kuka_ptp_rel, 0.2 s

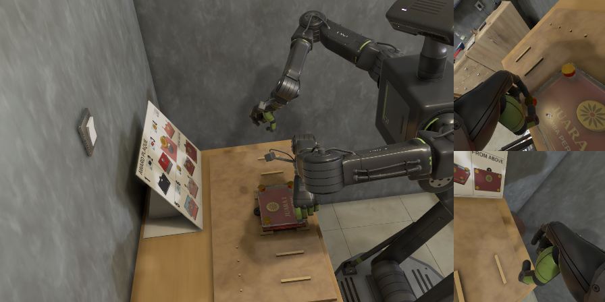R joints 113 55 -125 124 -121 88 -58, 442 -303 129, 0 0 -100, 64 -77 1, 21, tips 17 22 106, 17 72 108, 7 43 74, -10 41 65, -21 39 60. L joints 92 8 -114 104 -96 104 -3, 383 75 48, 0 0 -100, -16 -99 0, 9, tips 18 -30 107, 18 -63 108, 7 -45 63, -10 -43 56, -22 -42 51. Torso joints 420. Base. Camera 550 970 992, 2 -80 -59, -99 6 -11

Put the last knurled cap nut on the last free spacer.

L: PTP_REL {A1 2.77, A2 1.71, A3 -3.74, A4 8.81, A5 -10.93, A6 -4.64, A7 -11.69}
L: GRIP(0.0)
